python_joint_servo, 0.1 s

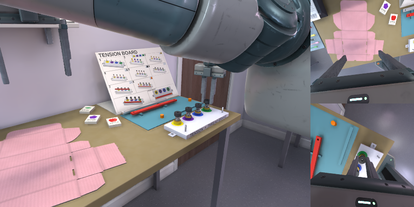R joints 80 45 -89 130 -99 90 -26, 458 -184 64, 0 0 -100, -93 -36 0, 27. L joints 138 74 -123 113 106 -98 36, 471 473 271, 0 0 -100, 0 -100 0, 128. Torso joints 672. Base. Camera -106 539 380, 75 -56 -35, -60 -80 0
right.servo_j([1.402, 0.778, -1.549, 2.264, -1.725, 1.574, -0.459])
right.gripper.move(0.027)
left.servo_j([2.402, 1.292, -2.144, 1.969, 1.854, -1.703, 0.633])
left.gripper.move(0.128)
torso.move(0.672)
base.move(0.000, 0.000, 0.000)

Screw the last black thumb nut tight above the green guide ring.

right.servo_j([1.374, 0.777, -1.516, 2.270, -1.738, 1.600, 0.189])
right.gripper.move(0.000)
left.servo_j([2.402, 1.293, -2.144, 1.971, 1.853, -1.703, 0.633])
